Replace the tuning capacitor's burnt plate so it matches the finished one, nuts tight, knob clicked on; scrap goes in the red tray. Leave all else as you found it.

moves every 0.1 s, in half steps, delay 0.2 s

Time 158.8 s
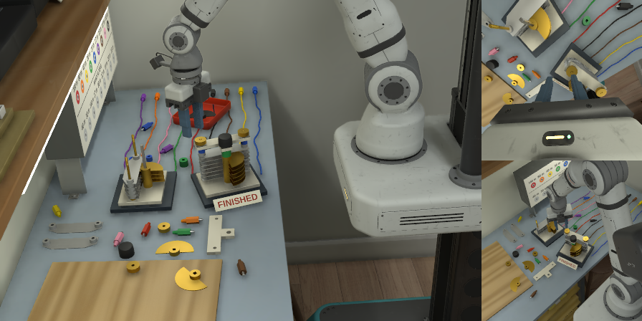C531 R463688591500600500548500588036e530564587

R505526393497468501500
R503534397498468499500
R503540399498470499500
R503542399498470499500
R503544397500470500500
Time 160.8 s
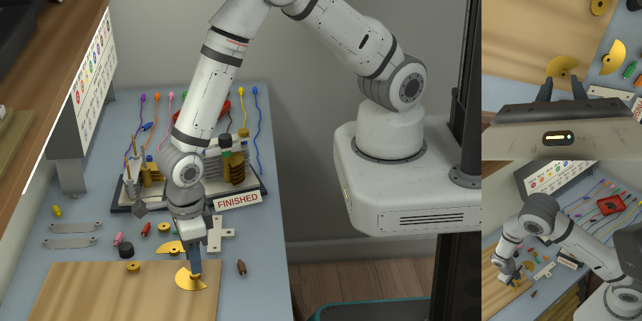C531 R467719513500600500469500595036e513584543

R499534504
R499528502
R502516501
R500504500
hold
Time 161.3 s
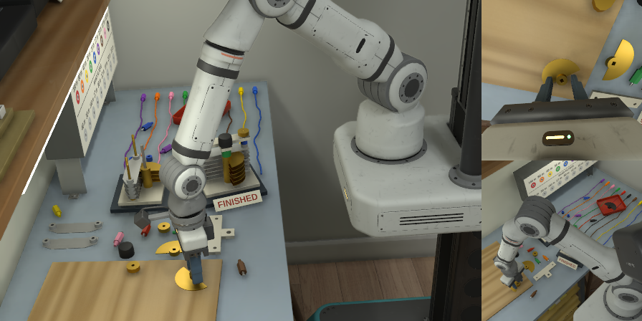C531 R467727514500600500470500595036e509588541

hold
R500500500500500500494
hold
hold
R500500500500500500494
hold
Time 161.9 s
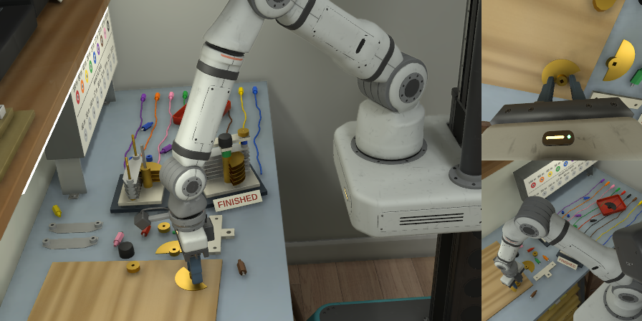C531 R467727514500600500470500595030e509589541

R500500500500500500494
hold
R500498500500500500494
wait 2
R502484501
R499464504500504500500
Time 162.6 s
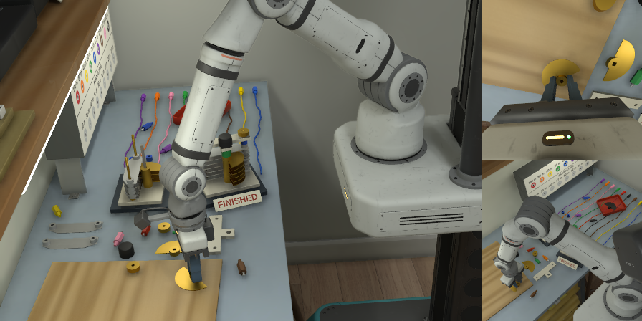C531 R467727514500600500470500595021e509589541

R494442517500514500500
R487430536500528500500
R477434558500546500500
R469444574500560500500
R464454583501566498500
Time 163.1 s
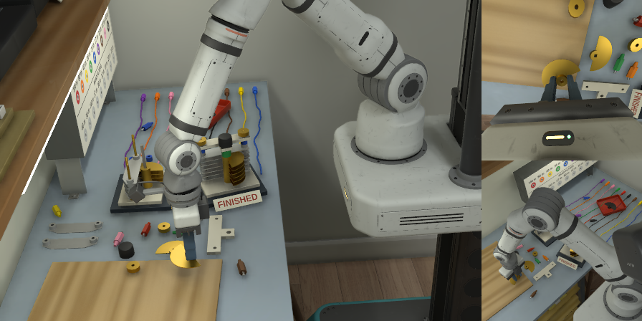C531 R465714520499600499485500599021e513581547

R464456587501568498500
R464458587502570501500
R465460585502570501500
R463460584500568500500
R462460586500570500500
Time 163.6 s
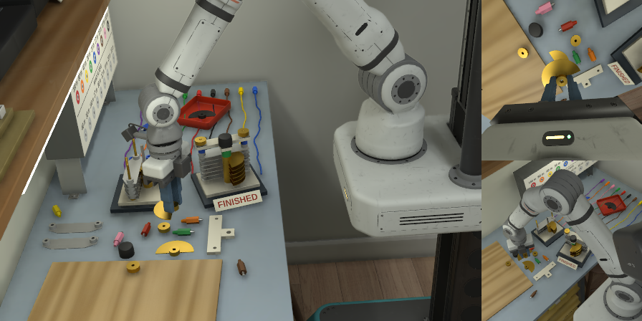C531 R455701543500600500547501588021e515574562

R462462588502570501500
R464466589502572501500
R461474590501574498500
R460478592501574498500
R460486592502574501500
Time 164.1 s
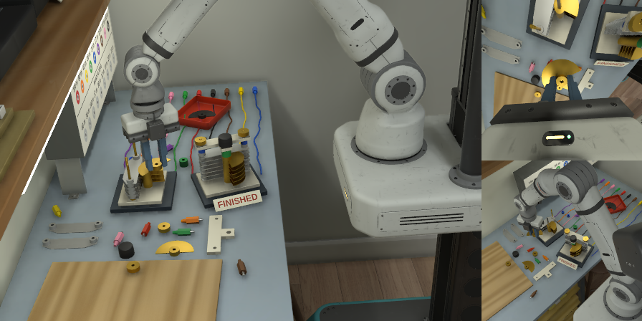C531 R444691567500600500592501539021e516572574

R462490588502572501500
R468498578500562500500
R473506563500550500500
R483514541502534501500
R492518523502518501500
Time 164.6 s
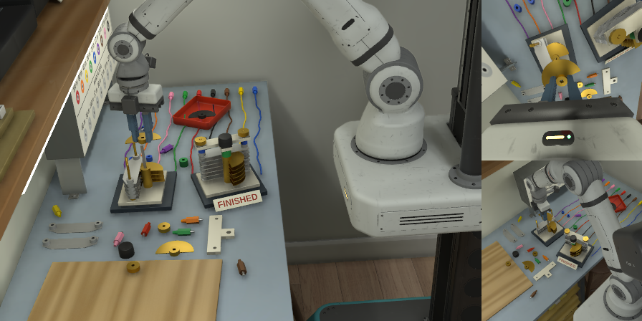C531 R434689590500600499597500476021e511576585

R495512509502508501500
hold
hold
hold
hold
hold
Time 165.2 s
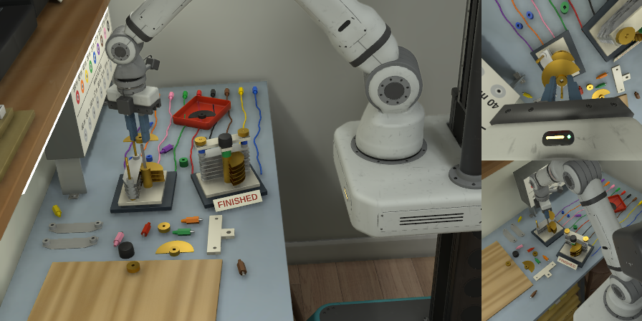C531 R432692594500600501593500463021e508578588

R502504501500502500500
R500508500501504498500
R500510500
R500510500
R502510501
R500510500
R500510500
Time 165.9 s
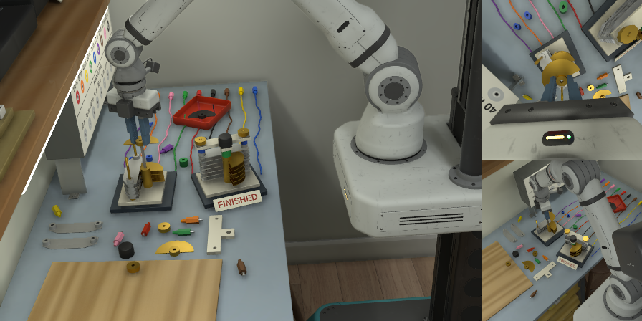C531 R432694594501600501592500461021e506579588

R500510500
R500510500
R500510500
R500510500
R500510500
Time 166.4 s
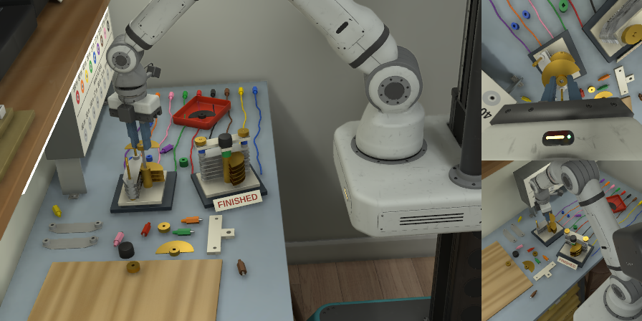C531 R432697594501600501592500461021e505581588

R500510500
R500510500
R500510500
R500510500
R500512500
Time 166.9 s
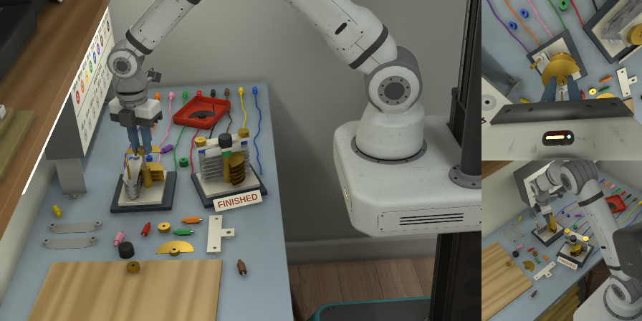C531 R432700594501600501592500462021e504582588

R500512500
R500510500
R500508500
R500510500
R500510500
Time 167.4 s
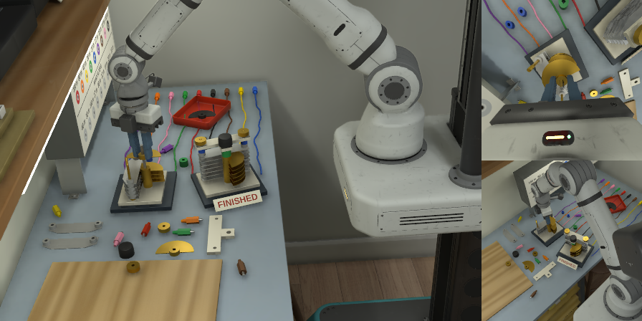C531 R432703594501600501592500462021e502583588

R500510500
R500510500
R500512500
R500512500
R500510500
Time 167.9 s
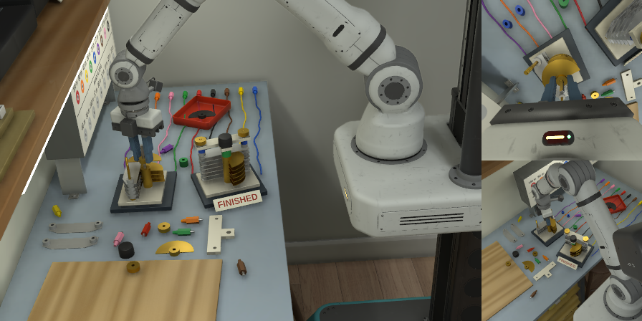C531 R432706594501600501592500461021e501585588

R500510500
R500510500
R500510500
hold
hold
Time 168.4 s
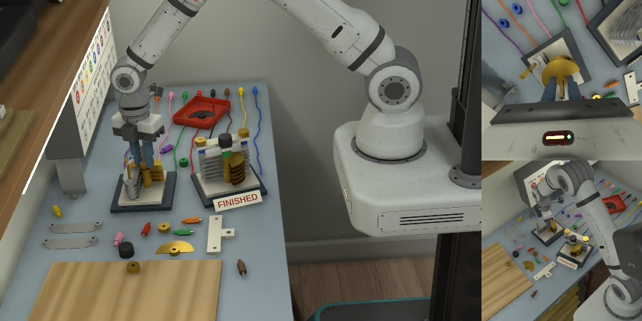C531 R432709594501600501592500461021e499586588

hold
R500500500500500500512
hold
hold
hold
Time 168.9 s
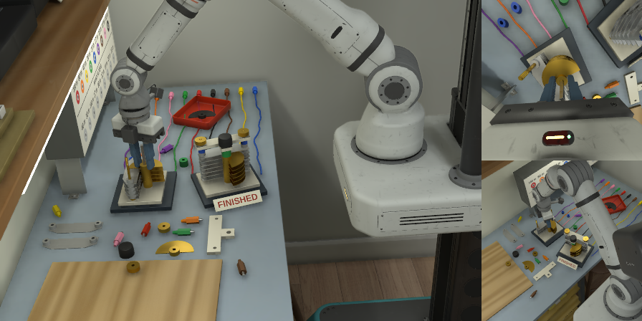C531 R432710594501600501592500461028e499587588

R502490501
R502474501
R500452500
R500430500
R493424489500496500497
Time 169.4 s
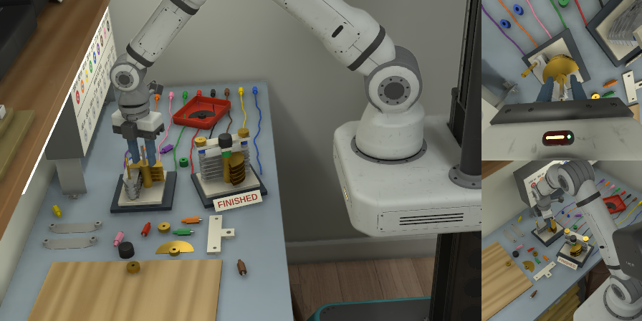C531 R432706594501600501592499461033e500585588

R482430468500490500500
R467454443500486500500
R458484423500480500500
R451510412500476500500
R451528412498476499500
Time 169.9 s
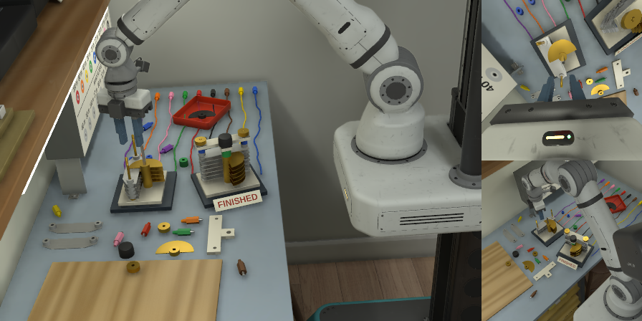C531 R427690585500600501595500469030e506580585

R453542417497478501500
R458556423499480502500
R462568429499482502500
R464574436497484501500
R467574443497486501500
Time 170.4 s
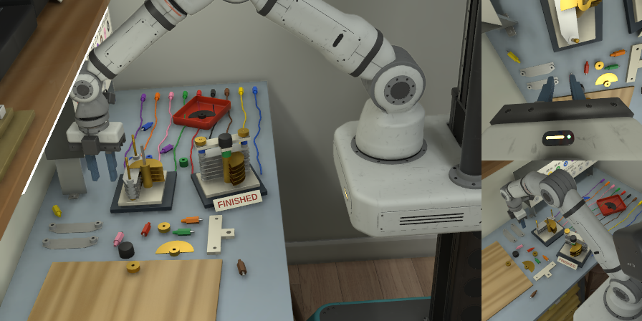C531 R415701563500600501599500490030e495591573

R473568450499488502500
R479558463499490502500
R489544479500494500500
R495526492500498500500
R499510497
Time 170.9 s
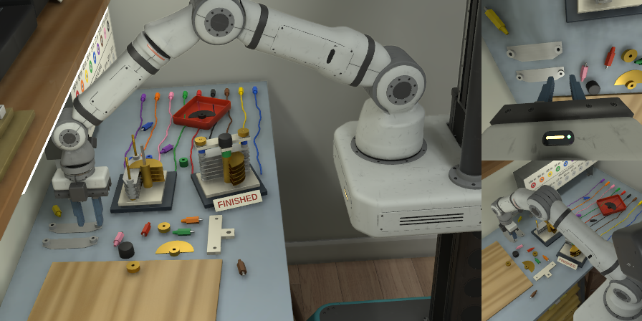C531 R408719549500600500600500502030e485608565

hold
hold
hold
R502514501
R501530503
R499536502
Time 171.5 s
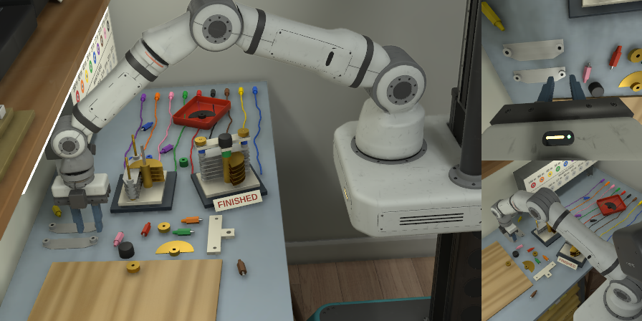C531 R407721549500600500600500502030e484611564

R500530500
R500516500
R500504500
hold
hold
